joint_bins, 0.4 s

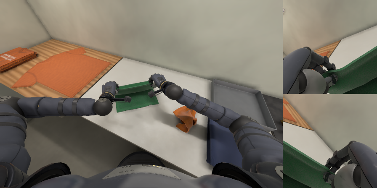R joints 44 40 -60 117 7 -55 60, 573 -66 112, 44 23 -87, 83 26 49, 2, tips 16 42 122, 21 59 126, 4 58 126, -13 52 122, -28 53 109. L joints 69 49 -97 133 -2 -89 102, 512 157 114, 49 0 -87, -86 -16 -49, 0, tips 21 -47 122, 26 -59 126, 4 -50 122, -13 -50 121, -27 -53 109. Torso joints 662. Base. Head 0 52. Camera 126 0 567, 62 0 -78, 0 -100 0

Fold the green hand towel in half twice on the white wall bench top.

87 136 132 137 72 149 150 0 128 128 128 128 128 128 128 128 128 128 128 128 128 128 128 103 118 102 128 72 107 145 0 128 128 128 128 128 128 128 128 128 128 128 128 128 128 128 129 128 128 128 128 128
